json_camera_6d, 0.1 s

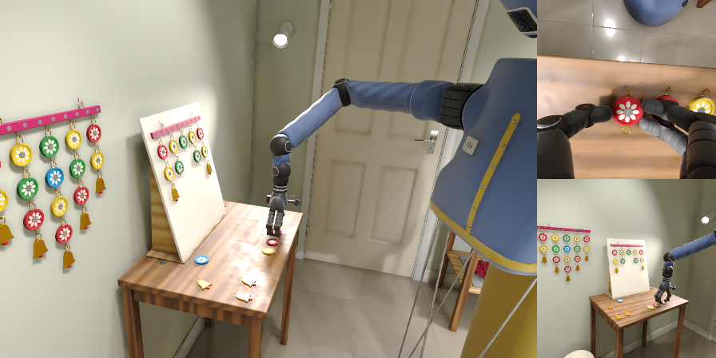R 32 218 1443, -7 96 27, -24 25 -94, 40, tips 0 -32 158, 15 31 161, -15 31 160. Base. Camera 720, 6 -94 -35
{"arm": {"position": [0.032, 0.218, 1.443], "rotation": [0.969, 0.133, -0.209, -0.236, 0.249, -0.939], "gripper": 0.040, "thumb": [0.000, -0.032, 0.158], "index": [0.015, 0.031, 0.161], "middle": [-0.015, 0.031, 0.160]}, "base": [0.000, 0.000, 0.000]}

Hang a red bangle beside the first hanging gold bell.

{"arm": {"position": [0.029, 0.186, 1.428], "rotation": [0.969, 0.132, -0.209, -0.237, 0.249, -0.939], "gripper": 0.025, "thumb": [0.000, -0.026, 0.156], "index": [0.015, 0.026, 0.158], "middle": [-0.015, 0.026, 0.158]}, "base": [0.000, 0.000, 0.000]}
